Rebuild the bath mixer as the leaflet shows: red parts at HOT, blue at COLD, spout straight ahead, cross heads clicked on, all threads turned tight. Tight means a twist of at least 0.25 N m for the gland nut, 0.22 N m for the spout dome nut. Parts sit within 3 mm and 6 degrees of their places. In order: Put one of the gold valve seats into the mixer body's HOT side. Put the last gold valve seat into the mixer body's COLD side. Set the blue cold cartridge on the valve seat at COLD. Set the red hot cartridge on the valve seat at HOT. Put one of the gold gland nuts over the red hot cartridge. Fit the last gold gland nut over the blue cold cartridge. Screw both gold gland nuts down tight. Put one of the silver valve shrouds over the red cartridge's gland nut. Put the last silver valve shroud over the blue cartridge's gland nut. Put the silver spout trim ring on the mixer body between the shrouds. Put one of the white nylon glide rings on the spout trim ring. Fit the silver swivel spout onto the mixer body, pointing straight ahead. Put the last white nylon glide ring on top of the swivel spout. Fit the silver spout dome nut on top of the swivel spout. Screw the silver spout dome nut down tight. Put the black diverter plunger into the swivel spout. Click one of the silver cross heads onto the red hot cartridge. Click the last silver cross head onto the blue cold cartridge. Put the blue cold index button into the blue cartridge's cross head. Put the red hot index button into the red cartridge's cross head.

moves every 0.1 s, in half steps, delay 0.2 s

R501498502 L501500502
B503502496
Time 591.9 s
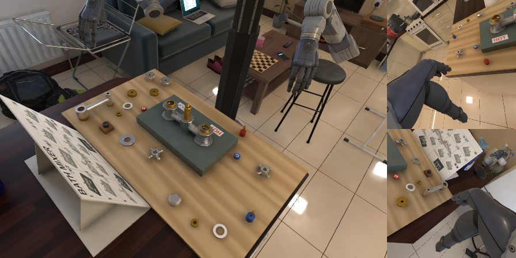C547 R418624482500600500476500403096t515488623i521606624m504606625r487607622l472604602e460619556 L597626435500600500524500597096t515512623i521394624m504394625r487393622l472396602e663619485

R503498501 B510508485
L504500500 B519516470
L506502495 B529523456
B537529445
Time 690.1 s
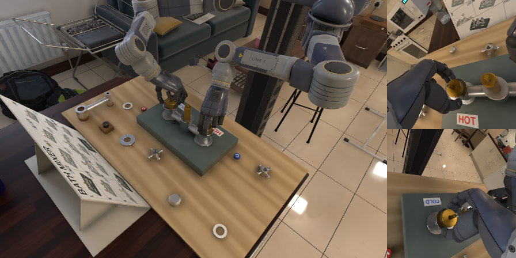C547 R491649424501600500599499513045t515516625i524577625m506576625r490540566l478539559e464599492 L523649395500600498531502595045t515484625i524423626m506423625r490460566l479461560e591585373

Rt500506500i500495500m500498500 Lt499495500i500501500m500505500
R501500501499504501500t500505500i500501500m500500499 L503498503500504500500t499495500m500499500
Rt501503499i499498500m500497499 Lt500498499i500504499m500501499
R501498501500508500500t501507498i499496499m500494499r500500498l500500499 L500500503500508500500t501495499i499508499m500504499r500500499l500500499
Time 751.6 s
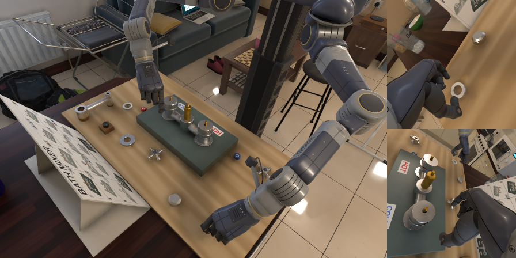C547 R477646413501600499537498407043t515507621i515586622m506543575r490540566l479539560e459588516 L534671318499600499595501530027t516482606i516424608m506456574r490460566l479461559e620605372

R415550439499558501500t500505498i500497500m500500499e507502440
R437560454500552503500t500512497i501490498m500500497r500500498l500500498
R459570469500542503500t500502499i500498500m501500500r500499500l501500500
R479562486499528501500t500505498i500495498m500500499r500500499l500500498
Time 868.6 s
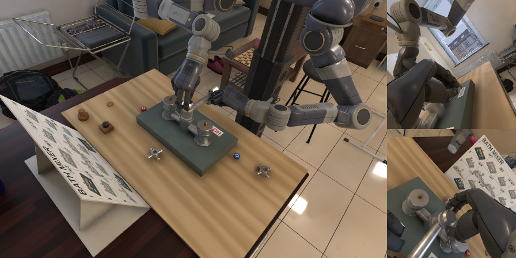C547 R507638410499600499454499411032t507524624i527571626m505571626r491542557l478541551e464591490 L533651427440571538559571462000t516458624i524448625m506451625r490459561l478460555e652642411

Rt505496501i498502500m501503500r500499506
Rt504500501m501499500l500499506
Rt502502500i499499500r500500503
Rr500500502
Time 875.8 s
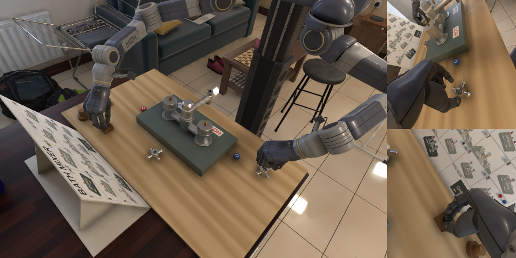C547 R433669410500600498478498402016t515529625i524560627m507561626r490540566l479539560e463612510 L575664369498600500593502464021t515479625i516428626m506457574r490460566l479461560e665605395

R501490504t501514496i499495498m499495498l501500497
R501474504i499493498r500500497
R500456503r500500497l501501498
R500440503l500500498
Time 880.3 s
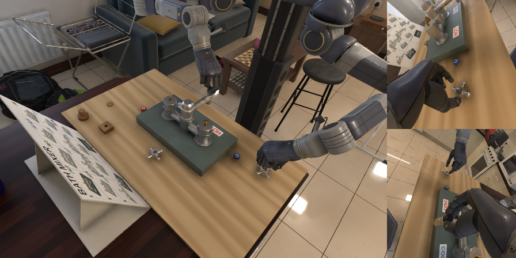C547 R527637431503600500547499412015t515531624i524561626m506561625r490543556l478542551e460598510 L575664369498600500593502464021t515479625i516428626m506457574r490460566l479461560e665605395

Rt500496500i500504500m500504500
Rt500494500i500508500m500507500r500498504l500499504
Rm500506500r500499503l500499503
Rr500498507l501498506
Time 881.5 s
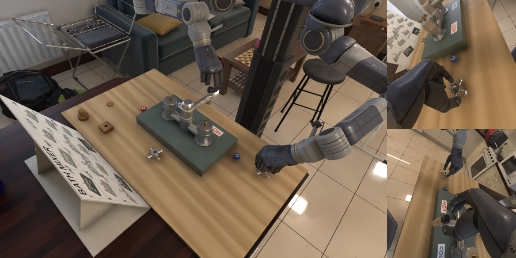C547 R527634431503600500547499412033t515523624i524571626m506570625r490540565l478540558e460595510 L575670369499600501594502465021t515479625i516428626m506457574r490460566l479461560e664608395

hold
Rl501499501
hold
hold
Lt500493500i499506500
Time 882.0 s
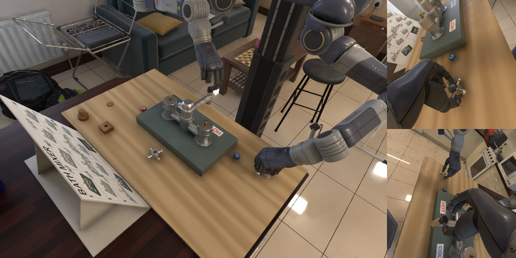C547 R527632431503600500547499412033t515523625i524571626m506570625r490540566l479539560e460594510 L575671369498600501594502465021t515479625i516428626m506457574r490460566l479461560e664609395

hold
Lt500493500i500506500
Lt500495500i501507500
Lt500495500i500502500
Lt501494498i501508498
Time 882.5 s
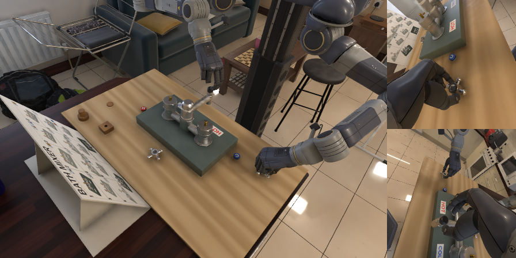C547 R527632431503600500547499412033t515523625i524571626m506570625r490540566l479539560e460594510 L575671369498600501594502465012t515472625i515433626m506457574r490460566l479461560e664609395

Lt502480493i503522492m500500497r500500497l500500498
Lt504468486i506534485
R493494504 L500490503t504464483i507536482m500500497r500500497l501500497
R480484505500502500500 L500470503t504464483i507536482m500500497r500500497
R454482509500506500500 L488450508500496500500m500500497r500500497l501499498e502470490
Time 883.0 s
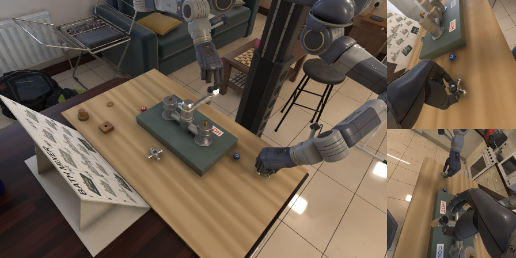C547 R527632431503600501547499412033t515523625i524571626m506570625r490540566l479539560e460594510 L575671369498600501594502465008t515470624i515436625m506457572r490460564l479461558e664609395

R421490514500510500500 L468436518499490499500m500500497r500500497l500500498e498458483
R396498519500514500500 L445432531499486499500m500500497r500500497l500500498e483458472
R383500519499514501500 L424434541500484500500e472454463
R380502519499514501500 L414436545499482501500m500500497r500499497l500499498e461450457
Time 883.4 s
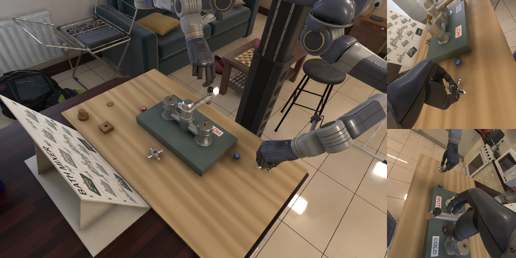C547 R517629432503600501543499410033t515523625i524571626m506571625r490540566l479539560e459595518 L572662370499600501595501468008t515469624i516436626m506457569r490460561l479460555e664603393

R382502518501514501500 L413436544499482501500e450446453
R382502518501514501500 L416438544501482501500m500500497l500499498e440444454
R383502516500514503500 L416440544501482501500m500499498r499499499e430442455
R383502516500514503500 L414438545501482501500e419432460
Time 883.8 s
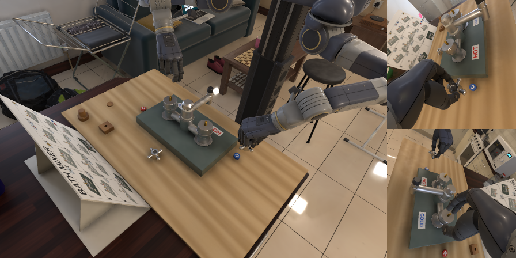C547 R491630436503600500533499405033t515523625i524571626m506571625r490540566l479539560e462599533 L554648379499600500598501481008t515469624i516436626m506457565r491459558l479460553e656592384

R382502518500512503500 L413438546501482501500e413436466
R382502518501512501500 L418448544499482501500m500499499r500499499l500499499e414470470
R382502518501514501500 L427464539499482501500e414490476
R383502516500514503500 L449490527501486501500e433512482
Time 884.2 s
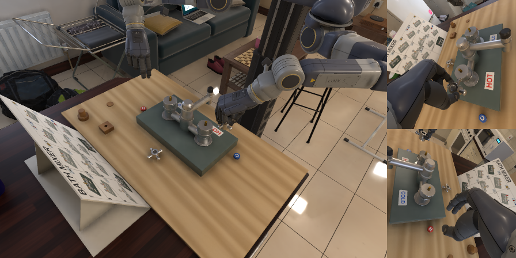C547 R464630440502600500523499403033t515523625i524571626m506571625r490540566l479539560e464600539 L535635389499600500600501494008t515469624i516436626m506456563r490459557l478459552e638578376

R384500515500514503500 L478516512501492501500e471528489
R390500515500514503500 L500524503501496501500e490528495
R400502514500514503500 L506512500
R421508511500512503500
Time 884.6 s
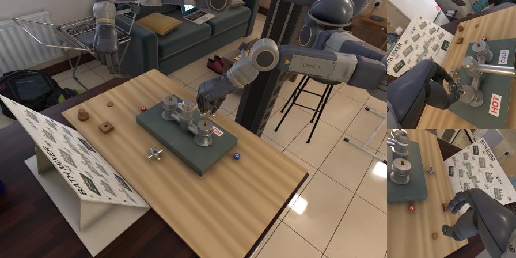C547 R437631444501600500513500401033t515523625i524571626m506571625r490540566l479539560e463599537 L523632395498600500600502504009t515469624i516436626m506455563r490458556l478458551e625579372

R453516507
R480516505500502503500
R496506501
hold
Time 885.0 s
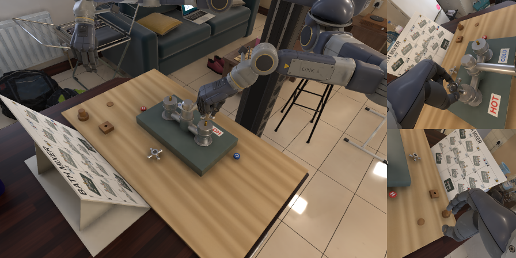C547 R420634446501600500505500400033t515523625i524571626m506571625r490540566l479539560e462599532 L523634395498600500600502504009t515469624i516436626m506455563r490458556l478458551e625581372

hold
hold
L501500501
hold
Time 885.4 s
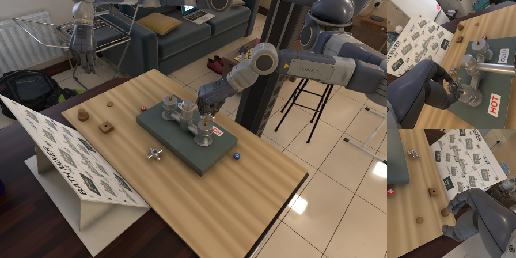C547 R419635447500600500505500400033t515523625i524571626m506571625r490540566l479539560e462599532 L523634395498600500600502504009t515469624i516436626m506455563r490458556l478458551e626581372

R504498499
hold
hold
hold
L503504497501498501500
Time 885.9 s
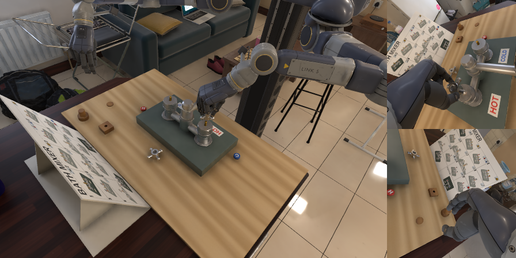C547 R419634446500600500505500400033t515523625i524571626m506571625r490540566l479539560e462599532 L523634395498600500600502504009t515469624i516436626m506455563r490458556l478458551e625581372

L503510495503498503500
L503516497501498504500
L503520500
L503520500500500500500
L501518501
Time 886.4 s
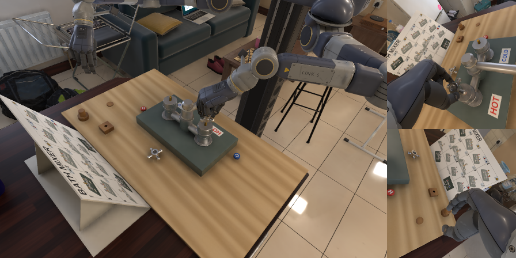C547 R419634446500600500505500400033t515523625i524571626m506571625r490540566l479539560e462599532 L523636394496600501600504505009t515469624i516436626m506455563r490458556l478458551e627583372

L503518503
L504520502
L503522500e494506500
L503524500
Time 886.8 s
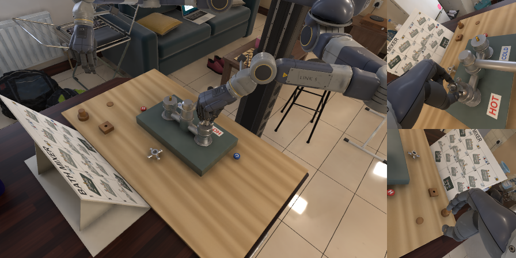C547 R419634446500600500505500400033t515523625i524571626m506571625r490540566l479539560e462599532 L523640394496600501600504505009t515469624i516436626m506455563r490458556l478458551e626585371

L503522500
hold
hold
L504502499
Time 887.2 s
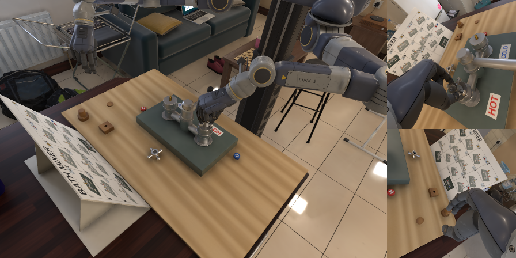C547 R419634446500600500505500400033t515523625i524571626m506571625r490540566l479539560e461600531 L523642394495600501600505505009t514469624i516436625m506455563r490458556l478458551e626586371

L504492499
L503492500
L503492500
hold
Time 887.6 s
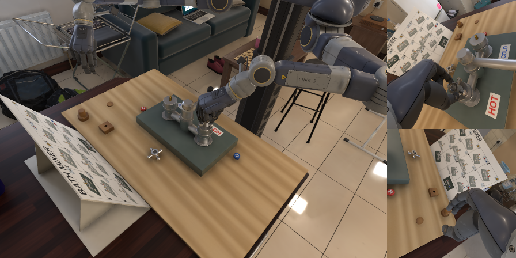C547 R419635446500600500505500400033t515523625i524571626m506571625r490540566l479539560e461600531 L523642394496600501600503505009t515469624i516436625m506455563r490458556l478458551e626586371

hold
L503494500t503472489i505529488r500499500
Lt501490497i501510497
Lt500501500i501499500r500501500
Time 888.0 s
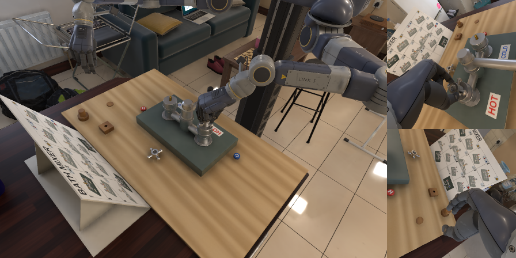C547 R419634446500600500505500400033t515523625i524571626m506571625r490540566l479539560e462599532 L523641394497600501600503505009t515469624i516436625m506455563r490458556l478458551e626585371

Lt500502500i501498500r500501500
Lt500503500i501497500
Lt500503500i500497500
Lt500509500i500491500m500501505r500500503l500502504
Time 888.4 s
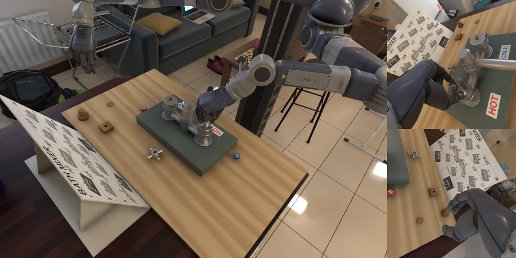C547 R419634446500600500505500400033t515523625i524571626m506571625r490540566l479539560e462599532 L523641394496600501600504505012t515472624i516434626m506455563r490458556l478458551e626585372

Li499494500m500502507r500501503l500501503
Lt500505500m500501508r500501507l501502506
Lm500500506
Lm500500505l500500503
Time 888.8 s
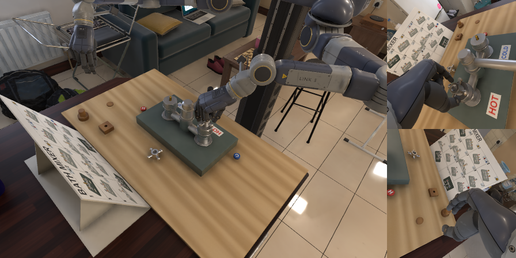C547 R419634446500600500505500400033t515523625i524571626m506571625r490540566l479539560e462599531 L523641394496600501600504505023t515479624i516426626m506456567r490459558l478460554e626585372

L503490500r500500502l500500502
L503482500r500500502l500500502
L501478501r500500502
L503480503
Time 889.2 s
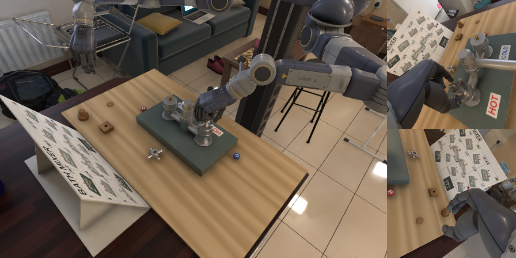C547 R419635446500600500505500400033t515523625i524571626m506571625r490540566l479539560e462599532 L523640394496600501600504505024t515480624i515426626m506457574r490459564l478460558e626585372

L503486503
hold
hold
L503500500
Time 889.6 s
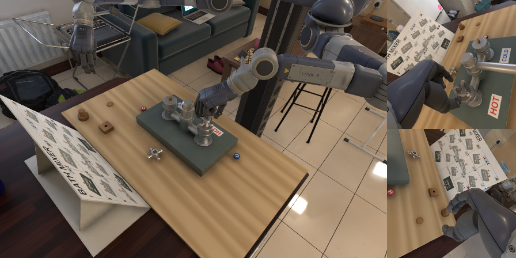C547 R419634446500600500505500400033t515523625i524571626m506571625r490540566l479539560e462599532 L523636394496600501600504505024t515480624i515426626m506457574r490459566l478461559e627583372

hold
Rt500496501i500505501m500496498
Rt499486502i497517502m499483486
Rt500474500i496526500m499476470
Rt500471498i493527497m500479456
Rt501479497i494518496m501489468
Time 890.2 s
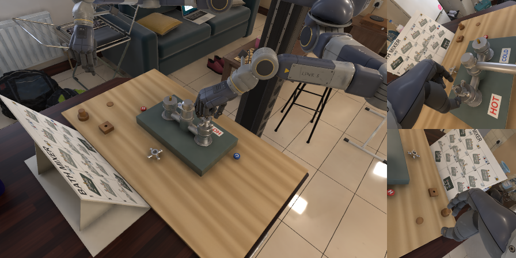C547 R419634446500600500505500400041t515514626i522582628m505559616r490540566l479539560e462599532 L523636394496600501600504505024t515480624i515426626m506457574r490459566l478461559e627583372

hold
Ri498503499m501500494
Rm500501496
Rt500499500
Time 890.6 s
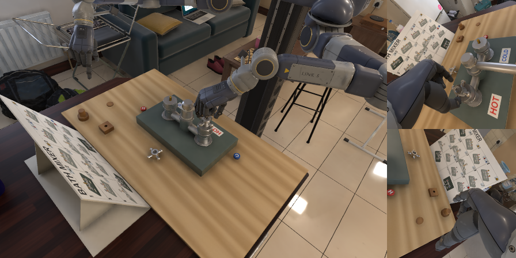C547 R419634446500600500505500400070t515489623i516605624m506542578r490540566l479539560e462599532 L523636394496600501600504505024t515480624i515426626m506457574r490459566l478461559e627583372

hold
R504500499t500503501i500491502 L503494500t500497500i500504500
R516504488500502500500t500512502i500483502e500498497 L504478502500496500500t501492499i501509498m500500499e499482501
R533510471t500513501i500484501e500502494 L514464498500492500500t500497500i500503500m499500500e505470506
R552518453500504500500t500512500i500489500e499508487 L549482486500482500500t501492499i501509498m500500499
